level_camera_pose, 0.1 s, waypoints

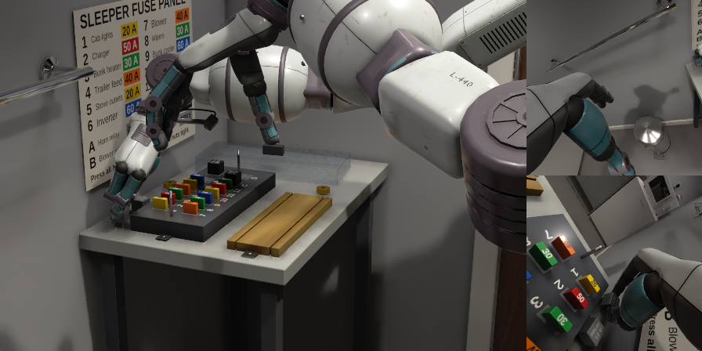R -263 553 1491, -40 91 8, -19 0 -98, 7, tips 21 38 153, 23 78 154, 9 54 82. L -63 308 1112, 0 100 0, 100 0 1, 119, tips 21 13 152, 30 -130 154, 6 -130 154. Base. Camera 1408, 0 31 95, 100 1 0
R434638623460591508481500402007t500500500i500500500m500500500 L484577528500600500600500501119t500500500i500500500m500500500 B500500500

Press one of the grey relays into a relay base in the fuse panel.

R437631625461591513467500406000t503523492i504477492m500501498 B500500499
